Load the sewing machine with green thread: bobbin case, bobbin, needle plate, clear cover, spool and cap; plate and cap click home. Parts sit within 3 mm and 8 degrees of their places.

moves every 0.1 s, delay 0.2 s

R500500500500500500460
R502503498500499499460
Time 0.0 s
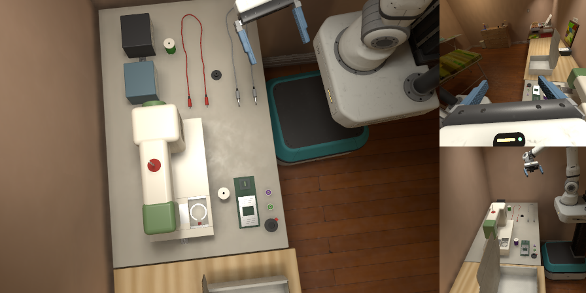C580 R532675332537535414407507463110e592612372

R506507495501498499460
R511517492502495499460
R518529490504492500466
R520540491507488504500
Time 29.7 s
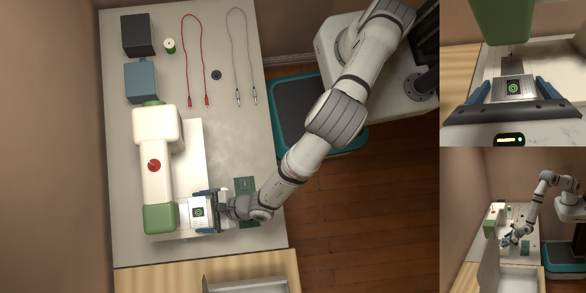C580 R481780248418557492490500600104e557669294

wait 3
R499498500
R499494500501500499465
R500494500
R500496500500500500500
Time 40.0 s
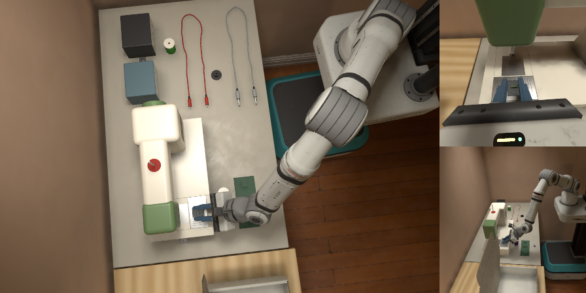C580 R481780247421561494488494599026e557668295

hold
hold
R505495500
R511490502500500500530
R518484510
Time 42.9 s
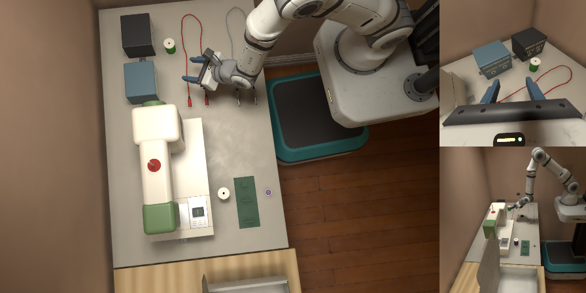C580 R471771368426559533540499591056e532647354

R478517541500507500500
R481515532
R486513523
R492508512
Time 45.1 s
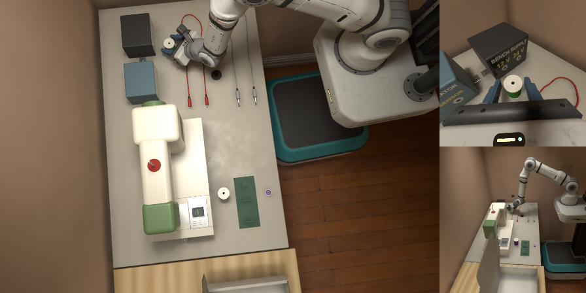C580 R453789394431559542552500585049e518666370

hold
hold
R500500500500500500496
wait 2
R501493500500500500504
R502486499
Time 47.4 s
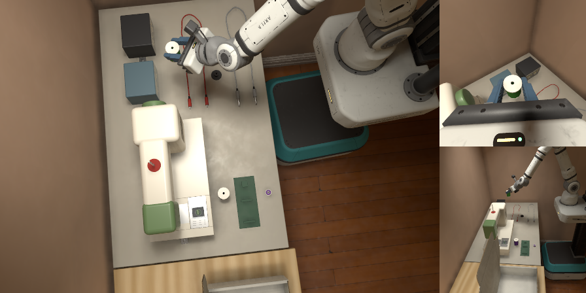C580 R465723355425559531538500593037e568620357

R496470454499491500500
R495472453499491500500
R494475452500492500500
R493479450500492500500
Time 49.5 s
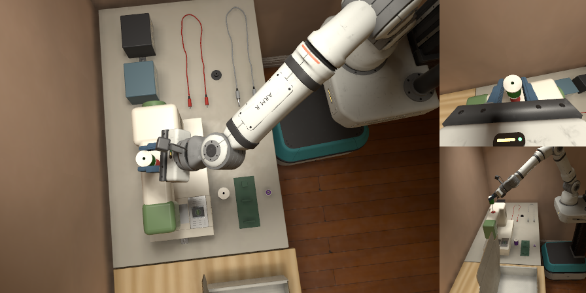C580 R454703279419559502502500600037e564628333

R499506500
R499507500
R500507500
R501506500
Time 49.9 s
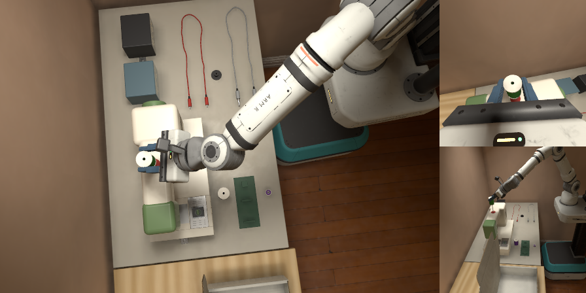C580 R454705279419559502502500600037e564629332

R500506500
R500505500
R500504500
hold
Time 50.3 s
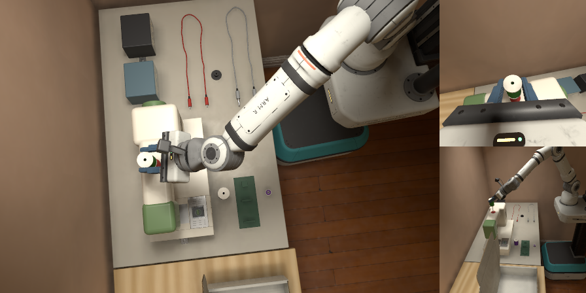C580 R454708279419559502502500600037e563630332

hold
R500500500
hold
R500501500
R500505500
R500511500
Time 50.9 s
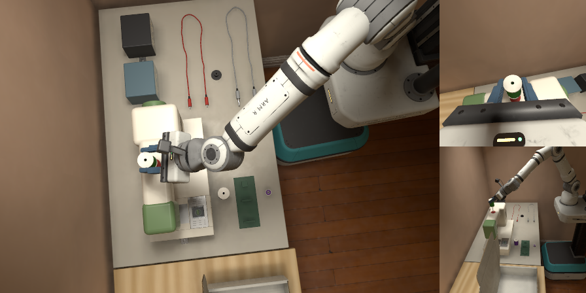C580 R454708279419559502502500600037e563630331

R500518500
R500522500
R500522500
R501520500
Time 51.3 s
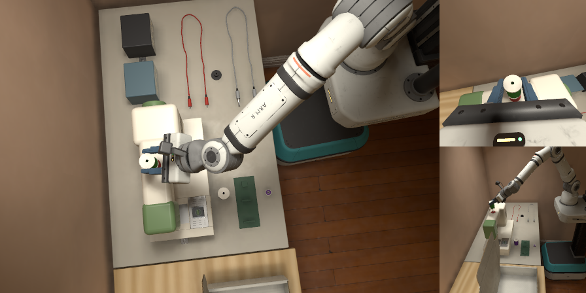C580 R454715279419559502502500600037e561632330

R501516500
R500510500
R500505500
R500503500
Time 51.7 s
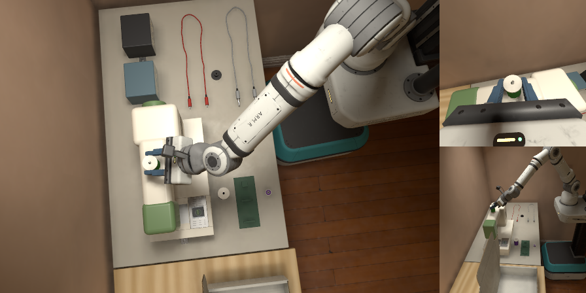C580 R454722279419559502502500600037e559634328

R500503500
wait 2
R500503500501500500510
R500503500501500500509
hold
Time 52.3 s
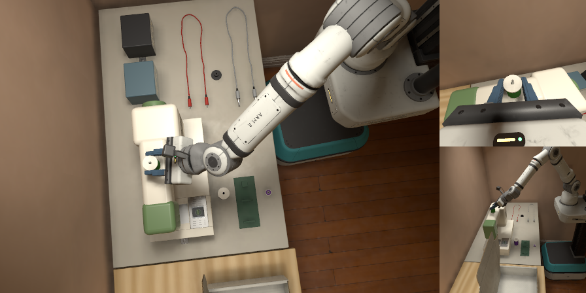C580 R454722279419558501502500600037e558635327

hold
hold
hold
hold
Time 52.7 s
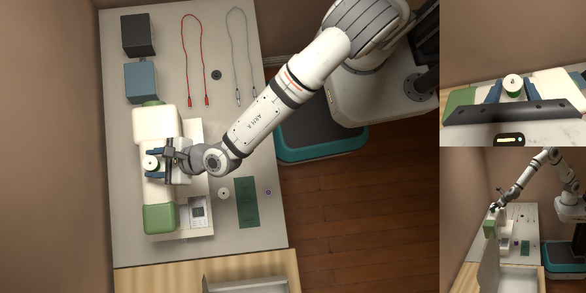C580 R454723279419558502502500600046e558635327

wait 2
R505496500
R511492500
R521486501
R529484505500500500494
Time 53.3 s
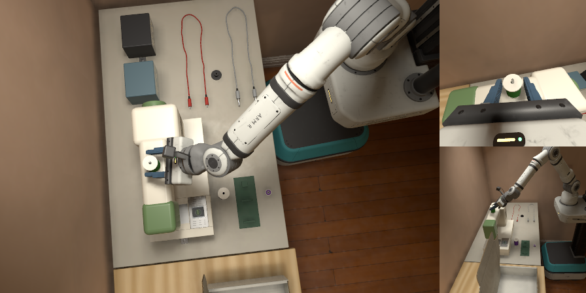C580 R454723279419558502502500600046e559634327

R535487515500501500500
R539494525500503500500
R538502533500505500500
R536509537500507500500
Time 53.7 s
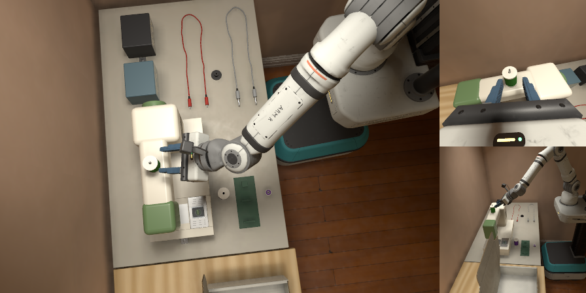C580 R466717282419558502503500600040e567628332

R532516540500508500500
R529520541500508500500
R526523542500507500500
R523525542501507500500
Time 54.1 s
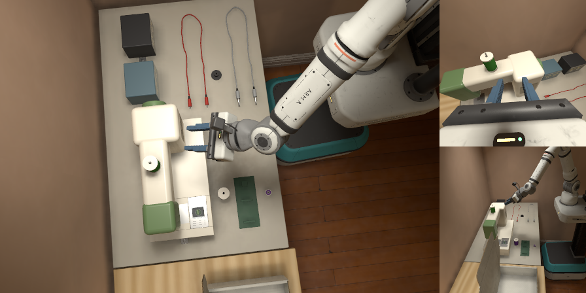C580 R481720297419558509511500599040e575621338

R520528542501508500500
R518530541500508500500
R516532541500508500500
R514533540500508500500
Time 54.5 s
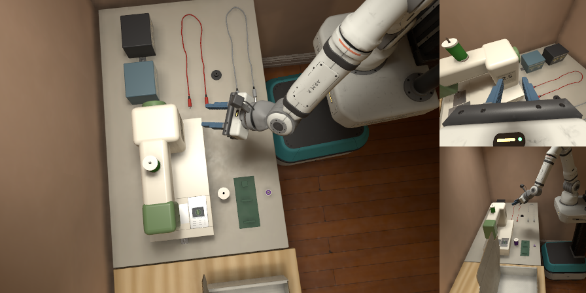C580 R491731315420557518522500598040e575621340

R512534539501507500500
R510535539501507500500
R508537538500508500500
R507538537500508500500
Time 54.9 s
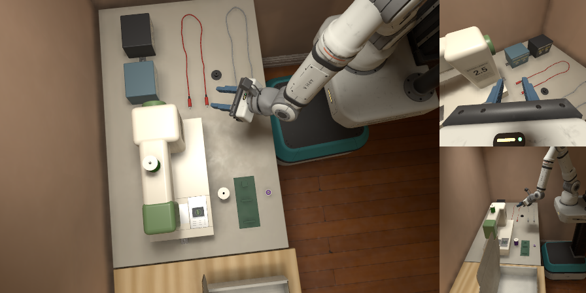C580 R497745332422557526532500595040e568625337

R505539536500507500500
R503540536500507500500
R501541534500507500500
R499542532500507500500
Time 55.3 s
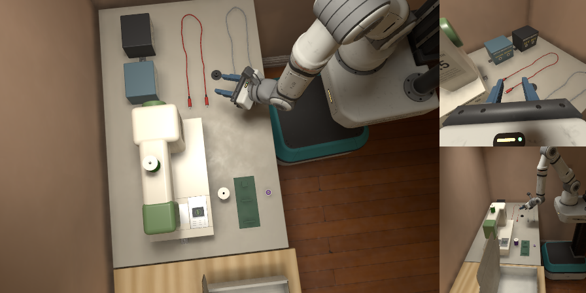C580 R500764350426557536543500590040e547640333

R498541530500505500500
R497538527501503500500
R497530520
R497522513
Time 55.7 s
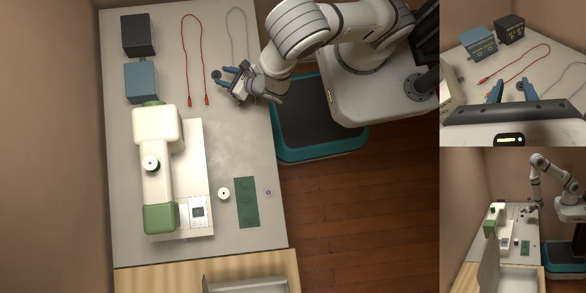C580 R499781363429557542551500586040e530658335

R498513507
R499507503
hold
hold
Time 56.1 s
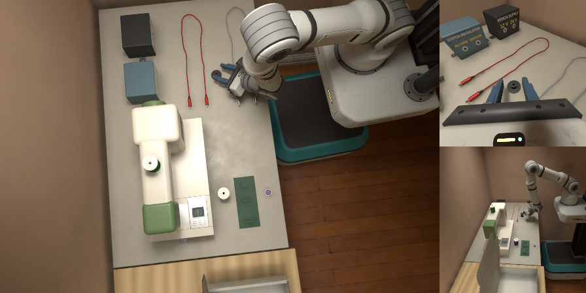C580 R498790368429556543552499586040e525665337

hold
hold
R496505502499500499488
R493510504
R494513504
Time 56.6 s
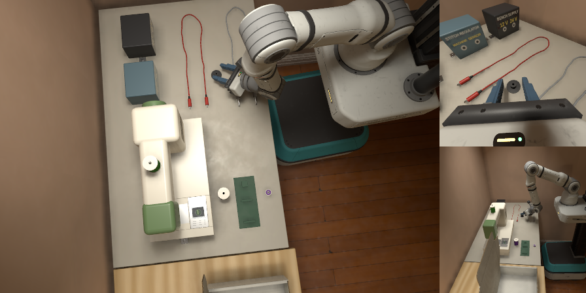C580 R498790368429556543551499586040e524666337

R497513503
R498510501
R499507500
hold
